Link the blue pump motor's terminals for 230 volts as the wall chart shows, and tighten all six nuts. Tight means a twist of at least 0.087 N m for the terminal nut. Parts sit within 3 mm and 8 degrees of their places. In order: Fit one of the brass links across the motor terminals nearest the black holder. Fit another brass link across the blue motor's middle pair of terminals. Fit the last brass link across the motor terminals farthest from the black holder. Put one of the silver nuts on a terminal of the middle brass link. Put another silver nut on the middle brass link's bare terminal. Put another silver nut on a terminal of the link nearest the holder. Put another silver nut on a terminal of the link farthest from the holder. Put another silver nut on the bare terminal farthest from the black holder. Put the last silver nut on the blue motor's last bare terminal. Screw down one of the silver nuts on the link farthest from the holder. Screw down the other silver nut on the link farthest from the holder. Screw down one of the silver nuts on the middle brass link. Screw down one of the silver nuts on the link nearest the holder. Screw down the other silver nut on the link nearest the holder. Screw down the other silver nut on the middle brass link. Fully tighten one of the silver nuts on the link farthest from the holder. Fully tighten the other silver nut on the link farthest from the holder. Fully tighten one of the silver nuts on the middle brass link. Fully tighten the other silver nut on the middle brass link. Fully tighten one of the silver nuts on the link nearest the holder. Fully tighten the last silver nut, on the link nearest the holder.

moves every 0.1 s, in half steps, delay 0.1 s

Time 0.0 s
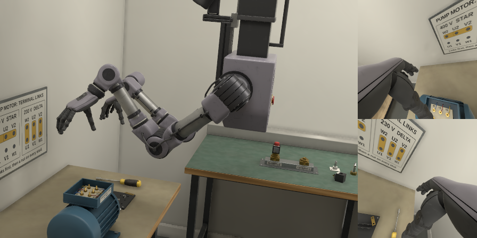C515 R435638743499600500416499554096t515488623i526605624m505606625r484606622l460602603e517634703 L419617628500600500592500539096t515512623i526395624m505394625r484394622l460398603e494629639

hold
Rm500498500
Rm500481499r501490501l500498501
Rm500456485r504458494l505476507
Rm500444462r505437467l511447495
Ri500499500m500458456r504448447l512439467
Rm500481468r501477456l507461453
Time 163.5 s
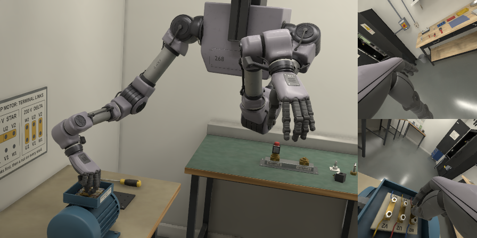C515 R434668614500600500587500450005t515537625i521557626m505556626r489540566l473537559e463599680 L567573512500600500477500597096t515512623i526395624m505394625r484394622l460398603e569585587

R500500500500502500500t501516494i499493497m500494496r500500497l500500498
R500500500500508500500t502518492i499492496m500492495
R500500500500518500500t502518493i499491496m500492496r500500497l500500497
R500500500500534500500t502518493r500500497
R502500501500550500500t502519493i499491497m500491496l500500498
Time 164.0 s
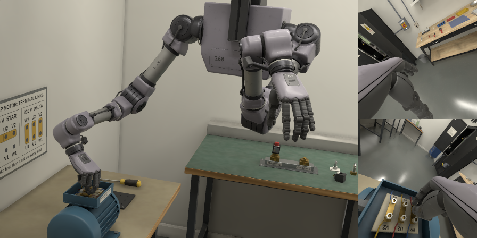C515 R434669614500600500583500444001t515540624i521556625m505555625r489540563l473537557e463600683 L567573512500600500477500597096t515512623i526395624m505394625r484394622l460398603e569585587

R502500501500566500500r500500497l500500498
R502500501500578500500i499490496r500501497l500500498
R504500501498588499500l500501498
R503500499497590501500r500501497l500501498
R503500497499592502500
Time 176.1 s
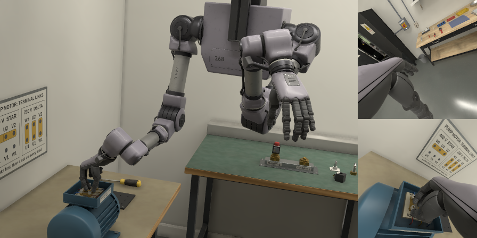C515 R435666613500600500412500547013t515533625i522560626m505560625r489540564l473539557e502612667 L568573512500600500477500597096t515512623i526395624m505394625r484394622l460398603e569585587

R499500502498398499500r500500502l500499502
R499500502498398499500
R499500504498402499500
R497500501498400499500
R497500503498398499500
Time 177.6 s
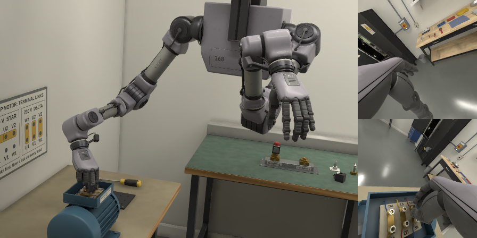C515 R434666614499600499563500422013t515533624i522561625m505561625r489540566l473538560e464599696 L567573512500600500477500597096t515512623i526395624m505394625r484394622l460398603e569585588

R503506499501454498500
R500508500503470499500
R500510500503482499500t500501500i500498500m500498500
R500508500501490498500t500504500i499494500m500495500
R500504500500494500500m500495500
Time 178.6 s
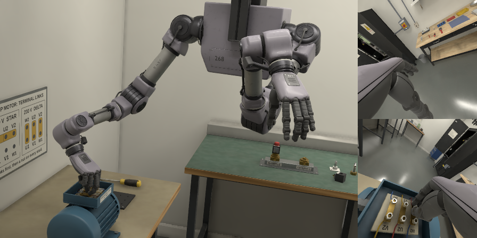C515 R434669614500600500585500447004t515536624i521555626m505556626r489540566l473538560e463600682 L568573512500600500477500597096t515512623i526395624m505394625r484394622l460398603e569585587

R499500502500518500500t502518492i499490495m500491495l500500497
R500498500500532500500t501517493i499492497m500490495r500500497
R500498500500548500500t500515494i500495498m500488494r500500497l500500498
R500500500500566500500i500496499l500500498
R500500500500578500500r500500497l500500498
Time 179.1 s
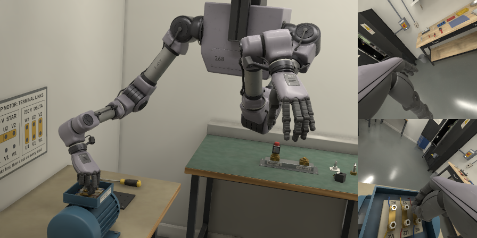C515 R435669614500600500565500424000t517541623i521550623m505557625r489540561l473538556e464600690 L568573512500600500477500597096t515512623i526395624m505394625r484394622l460398603e569585587

R500500500499586502500
R500500500499590502500t499513495r500501497l500501498
R500500500500592500500
R498500499500592500500
R499500497499594502500t498512495i500499499m500486493r500501498l500501498
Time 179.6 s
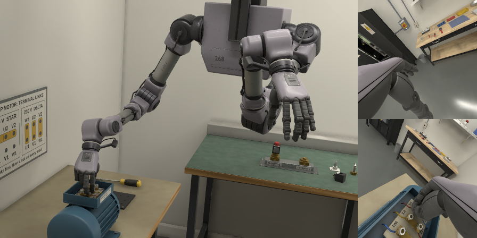C515 R435669614501600500488500401000t517542622i521549623m505557626r488541558l473539553e475603705 L568573512500600500477500597096t515512623i526395624m505394625r484394622l460398603e569585587

R498502499501594503500
R498502499502594501500
R498500499502594501500
R497500501501594503500
R496502501501594503500
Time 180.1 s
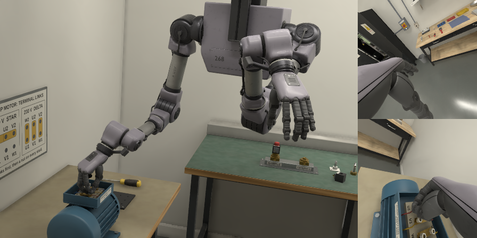C515 R435669613501600499417501444000t516542622i521549623m505558626r488542556l472539551e497611697 L568573512500600500477500597096t515512623i526395624m505394625r484394622l460398603e569585587

R496502501502594501500i500499500m500484491r500501500l500501499
R497502501502594501500
R497502503502594501500m500485492
R497504503503594499500
R499508502503592499500t502511496i500495498m500491496
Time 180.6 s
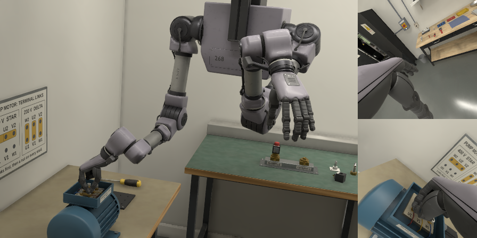C515 R434668613500600499404500528000t514544622i521549623m505555625r488543556l472540550e504613677 L567573512500600500477500597096t515512623i526395624m505394625r484394622l460398603e569585588

R499508502503590499500
R501508504501586498500
R501508504501582498500
R501508504501568498500t503506498i500499499m500494497r500499502l500499502
R502508505501554498500t503497501i501506501m500501499r500499505l501497505
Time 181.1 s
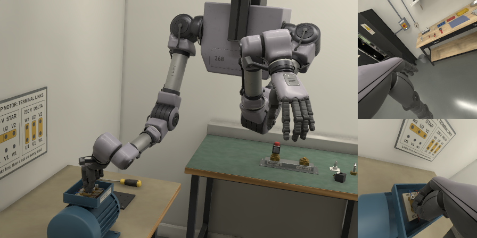C515 R433668613499600500453500588000t513544622i521550624m505556625r488543556l472540550e495609657 L567573512500600500477500597096t515512623i526395624m505394625r484394622l460398603e569585588

R503508503501538496500t502490502i501510501m500505500r500496507l500499505
R503508503501524496500t501488503i501511502m500506501r500498507l501498506
R501506503501512498500t501486503i501509501m500505501r500499505l500500505
Rt500489502i500503500m500502500r500501503
Rt500497501
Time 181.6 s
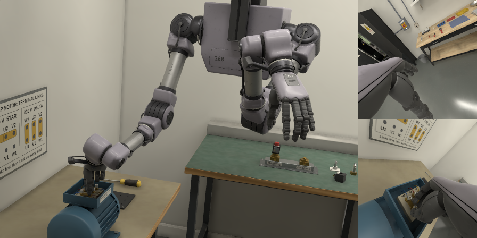C515 R434668613499600501478499597014t515532624i522562625m505559625r489540565l473538559e490605650 L567573512500600500477500597096t515512623i526395624m505394625r484394622l460398603e569585587

Rt500502500i500498500m500502501r500500501
Rm500503502
R502498501498494499500
R502494501498486499500m500504502
R502492501500476500500
R502490501500464500500
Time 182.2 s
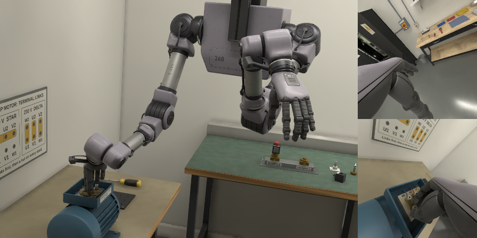C515 R434668613500600500473500596013t516532625i522561625m505561625r489540566l473538559e491606651 L567573512500600500477500597096t515512623i526395624m505394625r484394622l460398603e569585587

R503494499500448500500m500499500
R502498501500432500500m500498499
R502500501500416500500
R504500501498406499500
R504500501498402499500
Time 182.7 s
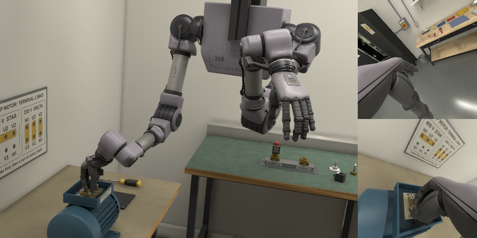C515 R434666613500600500427500568014t516532625i522561625m505561626r489540566l473538559e499611663 L567573512500600500477500597096t515512623i526395624m505394625r484394622l460398603e569585587

R501500503499398502500
R499500504499396502500
R499500504498398499500
R497500501498400499500
R499500502498398499500
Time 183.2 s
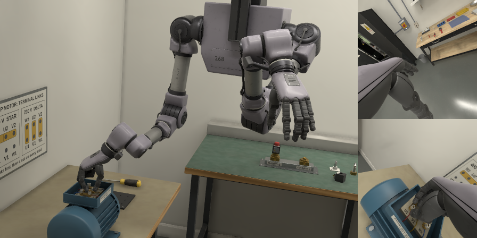C515 R435666614500600501402500481013t516532625i522561625m505561625r489540566l473538559e503613687 L568573512500600500477500597096t515512623i526395624m505394625r484394622l460398603e569585587

R499500502498398499500
R497498503498398499500
R496498501497398497500
R496498501499398497500
R496498501499400497500
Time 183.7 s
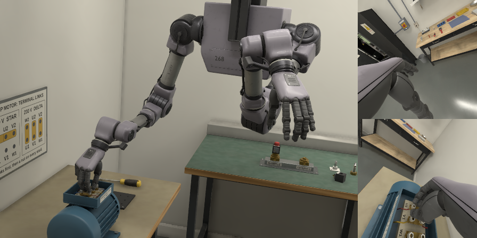C515 R435666614499600501459500409013t516532625i522561625m505561625r489540566l473538559e486607705 L568573512500600500477500597096t515512623i526395624m505394625r484394622l460398603e569585587

R498500499499398496500
R496498499499400496500t499500500
R497496497499398497500
R497496497499396497500
R499498497501400496500
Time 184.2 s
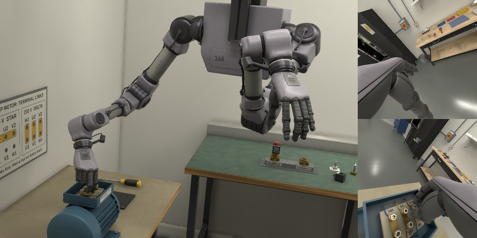C515 R434667615498600500550501413013t515533624i522561625m505561625r489540566l473538559e465599698 L567573512500600500477500597096t515512623i526395624m505394625r484394622l460398603e569585588

R499498496501410496500
R501498496501422496500
R503502499503440499500
R502506501503456499500
R500508500503470499500
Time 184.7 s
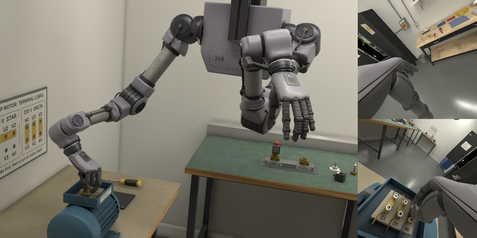C515 R434667614499600499596500472013t515533624i522561625m505561625r489540566l473538559e463599674 L567573512500600500477500597096t515512623i526395624m505394625r484394622l460398603e569585588

R498508499500480500500t500502500i500499500m500498500
R500508500500488500500t500505500i500496500m500495500
R502506501t500505500i500495500m500495500
Rt500505500i500495500m500495500
Rt500500499i500495500
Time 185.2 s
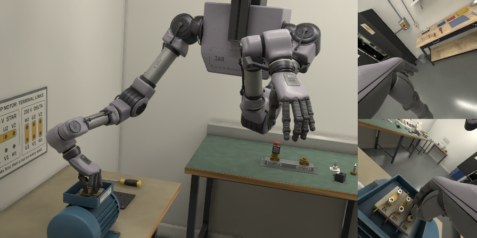C515 R434669614500600499599500489006t515536625i521558625m505557626r489540566l473538559e464599667 L567573512500600500477500597096t515512623i526395624m505394625r484394622l460398603e569585588

R500500500500502500500t501504499i500498500m500498499
R500500500500504500500t501512496i500495498m500495497r500500498l500500498
R499500502500510500500t502520493i499493496m500492495r500500497
R499500502500518500500t502521492i499491496m500490495l500500497
R500500500500534500500t501513495i500495498m500493497r500500497
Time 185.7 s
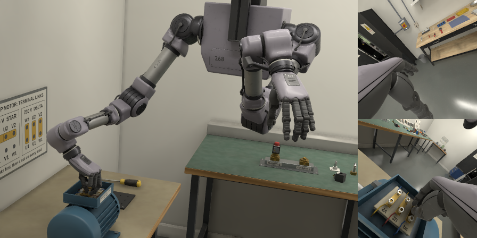C515 R434669614500600500599500485002t515538624i521555625m505556625r489540564l473538558e464599668 L567573512500600500477500597096t515512623i526395624m505394625r484394622l460398603e569585587

R500500500500550500500i500498499m500492496r500500497l500500498
R500500500500568500500t500511496l500500498
R499500502500580500500t500512496i500497499m500491496r500500497l500500498
R501500503500588500500l500500498
R502500501500592500500t500513495i500495499m500489495r500501497l500501498
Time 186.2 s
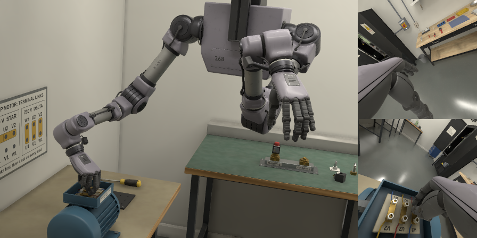C515 R434669615500600501579500438000t516540624i521553624m505557625r489540560l473538555e463600685 L568573512500600500477500597096t515512623i526395624m505394625r484394622l460398603e569585587

R502500501499592502500t500515494i500495498m500488494l500501498
R502500501499594502500t500516493i500494497m500487493r500501498l500501498
R500502500497596501500r500501498l500501498
R500500500499596502500r500501499
R500500500501594503500t499515494i500497499r500502499l500501499
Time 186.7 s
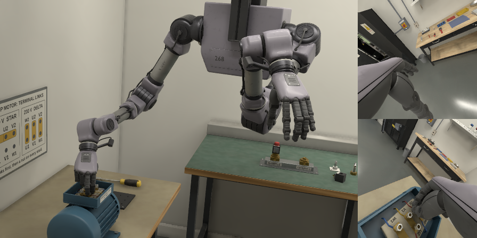C515 R435669614501600500503500400000t516541623i521552623m505557625r488541557l472539552e474602705 L568573512500600500477500597096t515512623i526395624m505394625r484394622l460398603e569585587

R498500499501594503500m500488494
R498500499501596503500
R498500499501594503500m500486493
R496500499501596503500
R496500501501596503500t498512495i500497499m500487493
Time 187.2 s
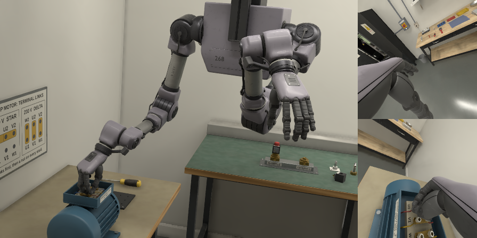C515 R435669613501600500424501434000t516542623i521552624m505558626r488543556l472540551e497611698 L568572512500600500477500597096t515512623i526395624m505394625r484394622l460398603e569585587

R496500501502596501500t499514495m500485493
R495500502502594501500t499514494m500488494
R497504503502594501500t499515494m500488494
R499506504502594501500m500487493
R496504505501594498500m500485492
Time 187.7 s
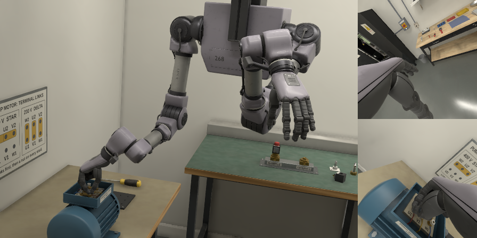C515 R435669612500600499402500518000t515542623i521550623m505557626r488543556l472540551e504613677 L568573512500600500477500597096t515512623i526395624m505394625r484394622l460398603e569585588

R496504505501594498500
R498504506503590499500
R498504506503584499500t499511496i500501500m500489494
R500504506501570498500t500504499i500501500m500496498
R502504507501554498500t500499500m500501500
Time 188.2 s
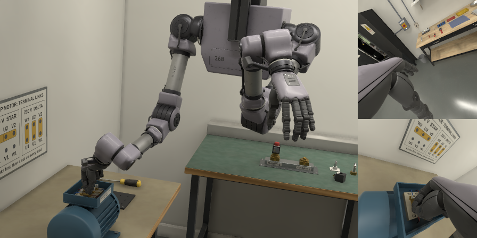C515 R434668612499600499448500585000t515541623i521550623m505557625r488543556l472540551e495609656 L567572512500600500477500597096t515512623i526395624m505394625r484394622l460398603e569585588

R502504507501538498500
R502504505501522498500i500502501m500501500
R503506503501512498500t500500499i500503501m500501500
R503506503t500499499i500505501m500503500
Rt500498499i501506501m500503500
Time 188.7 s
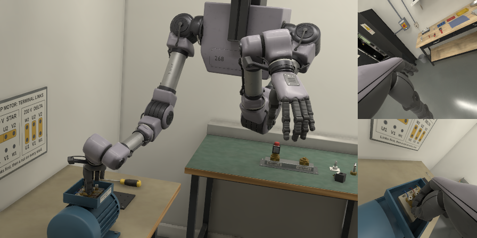C515 R433668613499600500478500597001t515538624i521550623m505559626r488543556l472540551e490605650 L567573512500600500477500597096t515512623i526395624m505394625r484394622l460398603e569585587

Ri501507501m500503500
Ri500505501m500504501
Ri500501500m500505501
Ri500498500m500506502
hold
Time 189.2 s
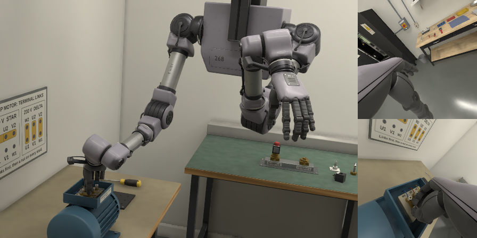C515 R433669613499600500478499598007t515536623i521557624m505559624r488543556l472540551e490605650 L567573512500600500477500597096t515512623i526395624m505394625r484394622l460398603e569585587

Rt500501501m500507503
R503504503499498497500
R503500503499494497500m500507503
R505494504500488500500m500507502
R505492504500476500500m500507502
R504492501498464499500
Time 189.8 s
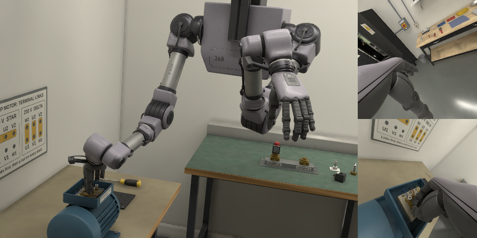C515 R434668613499600501474499597006t515537624i521555624m505562626r488543556l472540551e491606651 L567573512500600500477500597096t515512623i526395624m505394625r484394622l460398603e569585587

R502494501498448499500
R500496500500434500500
R502500501500416500500t500499500m500498500
R502502501498406499500t500498500i500503501m500495499r500498504l500499504
R501502503500400500500t500497500i500504501m500494498r500499505l501497505
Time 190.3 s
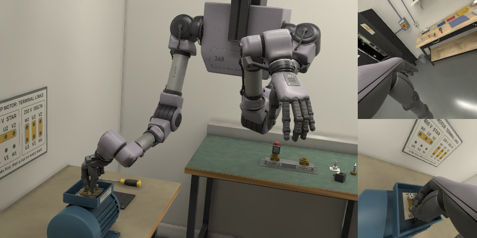C515 R435666613500600500429500571009t515537624i521555624m505567627r488543556l472540551e499611662 L567573512500600500477500597096t515512623i526395624m505394625r484394622l460398603e569585587

R501500503499398502500t500497500i500505501r500499505l501498506
R499498502497400501500r500499506l500499505
R499498502498400499500i500502501
R499498502498398499500r500499504l500500502
R499500502498396499500r500499502
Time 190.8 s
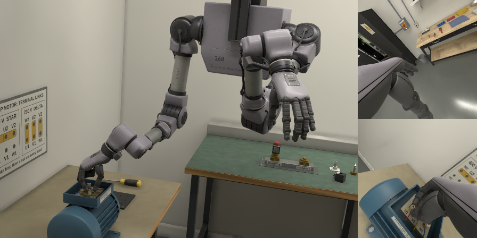C515 R435666614500600501401500486012t515533624i522560625m505561625r489541564l473538558e504613686 L568573512500600500477500597096t515512623i526395624m505394625r484394622l460398603e569585587

R497500501498398499500
R497498501498400499500t500499501
R497498501496400499500
R497498501497400497500
R496498499499400497500
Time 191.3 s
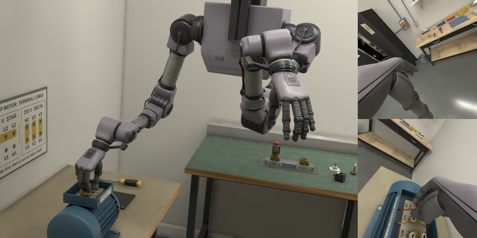C515 R435667615499600501454501411013t515533625i522561625m505561625r489540566l473538559e487607705 L568573512500600500477500597096t515512623i526395624m505394625r484394622l460398603e569585587

R496498499499398497500
R496498499499398497500
R496496499499400497500
R497496497499400497500
R498496495499400497500
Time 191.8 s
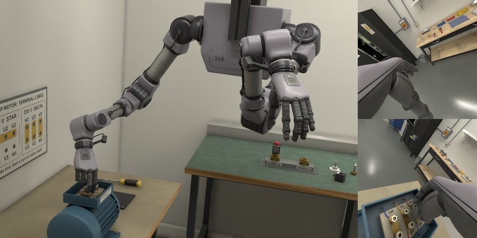C515 R434667615499600501544501410013t515533625i522560625m505561625r489540566l473538559e466599700 L567573512500600500477500597096t515512623i526395624m505394625r484394622l460398603e569585588

R501496496501408496500
R501498496501420496500
R501502498501438498500
R501506498501454498500
R503508499503468499500
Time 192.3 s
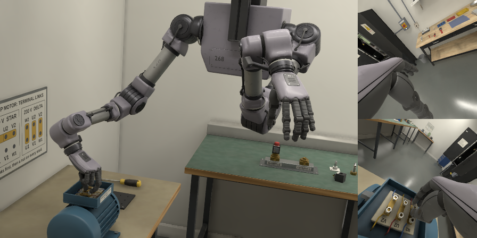C515 R434667614500600499594500467013t515533625i522560625m505561625r489540566l473538559e462599676 L567573512500600500477500597096t515512623i526395624m505394625r484394622l460398603e569585588

R501510498502478501500t500503500i500498500m500499500
R500508500500488500500t500506500i499495500m500495500
R499506502i499494500
Rt500506500i499494500m500495500
Rt500502500i500495500m500499500
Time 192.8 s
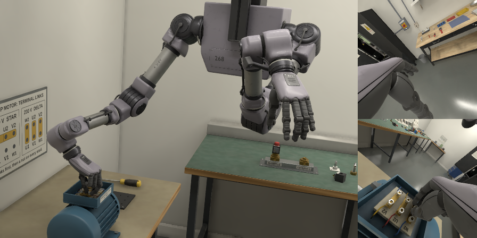C515 R434669614500600500599500484005t515537625i521557626m505558625r489540566l473538559e463599668 L567573512500600500477500597096t515512623i526395624m505394625r484394622l460398603e569585587

R500502500500502500500t500508497i500496498m500496498r500500499
R500502500500504500500t501516494i499493497m500493496r500500497l500500498
R500502500500510500500t502521491i499491495m500490495
R501500498500518500500t501517493i499493497m500492496r500500497l500500497
R502500501500532500500t501513495i500496498r500500497
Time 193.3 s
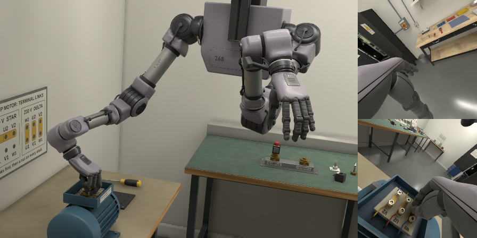C515 R434669614500600500598500481000t516540624i521553625m505557625r489540563l473538558e463599669 L567573512500600500477500597096t515512623i526395624m505394625r484394622l460398603e569585587

R502500501500546500500t500511496i500499500l500500498
R502500501500564500500r500500497l500500498
R502500501500580500500i500501500r500501497l500500498
R502500501497588501500t500513495i500499499m500490495l500501498
R502500501497590501500t500515494i500498499m500489495r500501498l500501498
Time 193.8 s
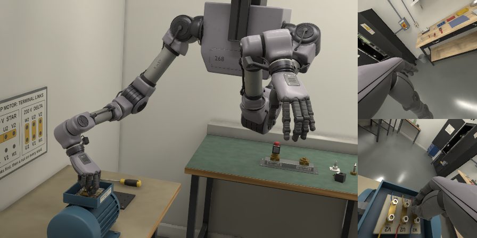C515 R434669615500600501577501436000t516541624i521551624m505557625r489540559l473538554e463600686 L568573512500600500477500597096t515512623i526395624m505394625r484394622l460398603e569585587

R502500501500592500500t500517493i500496499m500488494r500501498l500501498
R501500498500592500500l500501498
R501500498499592502500t499515494r500501499
R501500498499592502500i500499499r500501499l500501499
R499500497499594502500
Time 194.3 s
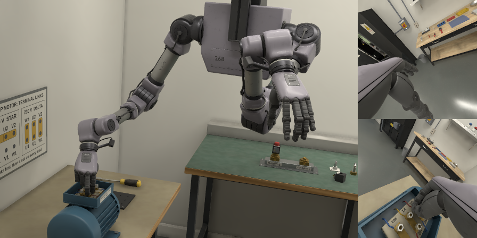C515 R435669614501600500501500400000t516542623i521549624m505558625r488542556l472539551e475603705 L568573512500600500477500597096t515512623i526395624m505394625r484394622l460398603e569585587

R499500497499596502500
R498500499502594501500
R496500499502594501500
R496500499501594503500t499512495i500501501m500488494
R496500501501592503500t499514494
